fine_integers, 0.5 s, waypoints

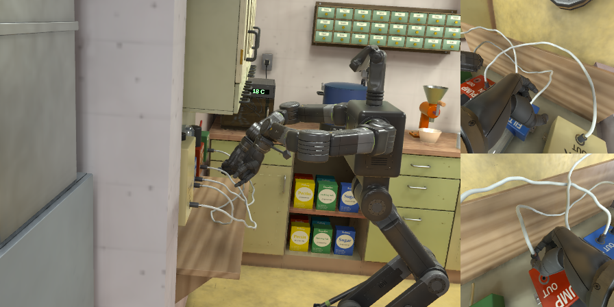R 572 -178 143, 71 -50 -49, 1 71 -70, 4, tips 13 33 124, 16 59 125, 7 45 63, -10 43 56, -22 41 51. L 503 187 215, 69 47 -56, 9 71 70, 35, tips 15 -12 125, 15 -81 126, 6 -43 74, -10 -40 66, -22 -39 60. Base. Camera 458 2012 794, 4 -97 -25, -100 -6 6
57205,-17776,14335,-3748,21967,-9088,437,1268,3262,12361,1584,5863,12484,673,4536,6274,-1047,4303,5614,-2186,4133,5081,50280,18657,21527,4661,22630,8870,3537,1500,-1188,12457,1485,-8122,12559,616,-4328,7438,-1011,-4049,6605,-2160,-3882,5993,0,0,0

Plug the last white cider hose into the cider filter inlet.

58711,-17843,15561,-3914,22224,-9125,0,1703,6164,11162,2178,2927,10981,669,4550,6286,-1068,4331,5602,-2148,4135,5082,50292,18655,21522,4661,22630,8872,3523,1507,-1189,12458,1488,-8143,12560,613,-4330,7449,-1013,-4051,6621,-2137,-3884,5996,10,4,-1
